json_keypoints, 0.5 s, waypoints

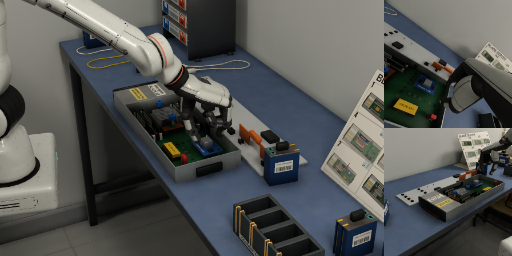R 584 -103 981, 4 2 -100, 98 18 4, 24, tips 21 35 177, 21 98 178, 9 62 105, -14 57 94, -30 56 85. Base. Camera 286 -1494 1805, 16 86 -49, 98 -19 -2
{"arm": {"points": [579.1, -104.8, 1100.6, 562.6, -106.8, 979.7, 605.8, -99.1, 981.7], "thumb": [21.0, 34.5, 176.6], "index": [21.4, 98.0, 178.2], "middle": [9.1, 61.7, 105.2], "ring": [-14.2, 57.3, 93.6], "little": [-30.2, 55.6, 84.6]}, "base": [0.0, 0.0, 0.000]}

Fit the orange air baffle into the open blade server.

{"arm": {"points": [711.3, -73.3, 1092.8, 694.7, -75.5, 972.0, 737.9, -67.7, 973.9], "thumb": [21.1, 34.6, 176.7], "index": [21.2, 98.3, 178.2], "middle": [9.0, 61.5, 105.2], "ring": [-14.3, 57.3, 93.2], "little": [-30.2, 56.2, 83.9]}}
